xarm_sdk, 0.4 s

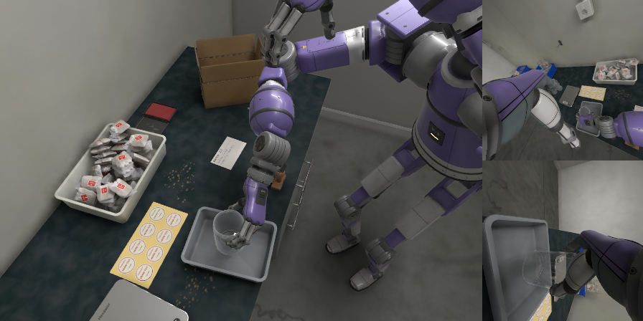R 629 -33 127, 69 -13 -71, 19 98 1, 71, tips 14 8 125, 21 94 127, 4 93 125, -12 91 122. L 479 -73 587, 0 0 -100, -100 0 0, 96, tips 15 12 123, 21 -106 124, 4 -106 125, -13 -107 122. Camera 767 318 901, -26 -55 -80, -90 43 -1
right.set_servo_cartesian([629.0, -32.5, 126.6, 179.3, 44.9, 168.7])
right.set_gripper_position(631)
right.move_thumb(14.5, 7.5, 124.7)
right.move_index(20.7, 94.2, 127.5)
right.move_middle(4.0, 93.3, 125.4)
right.move_ring(-12.3, 91.4, 121.8)
left.set_servo_cartesian([478.9, -72.7, 587.1, -180.0, 0.0, -90.0])
left.set_gripper_position(850)
left.move_thumb(15.0, 12.0, 123.1)
left.move_index(21.1, -105.7, 124.2)
left.move_middle(4.0, -106.2, 125.3)
left.move_ring(-12.5, -106.9, 121.5)

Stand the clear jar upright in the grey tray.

right.set_servo_cartesian([629.8, -31.5, 102.9, 179.9, 45.1, 169.5])
right.set_gripper_position(498)
right.move_thumb(13.9, 24.9, 123.7)
right.move_index(20.6, 91.7, 128.4)
right.move_middle(4.4, 83.6, 125.2)
right.move_ring(-12.6, 88.1, 122.1)
left.set_servo_cartesian([478.8, -72.8, 587.2, -180.0, 0.0, -90.0])
